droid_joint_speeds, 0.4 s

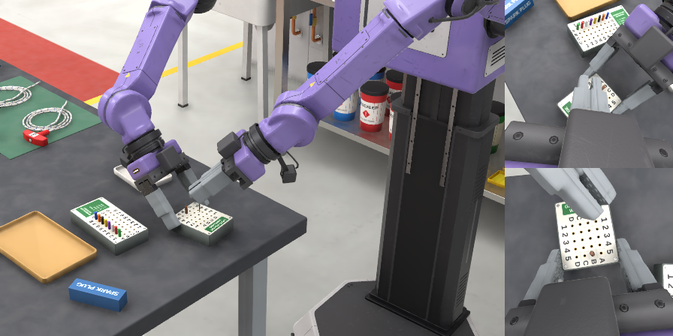R joints 93 24 53 54 142 69 67, 627 -119 875, -4 64 -76, 100 7 0, 70. L joints 119 -6 29 82 -34 6 -2, 636 -77 937, 54 -54 -64, -71 -71 0, 4. Torso joints 760. Camera 1520 756 1702, -67 -54 -51, -64 77 1

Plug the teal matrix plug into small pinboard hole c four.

[0.00, 0.00, 0.00, 0.00, 0.00, 0.00, 0.00, 0.37, 0.01, -0.23, -0.09, -0.02, 0.12, 0.12, 0.04, 1.00, 0.000]
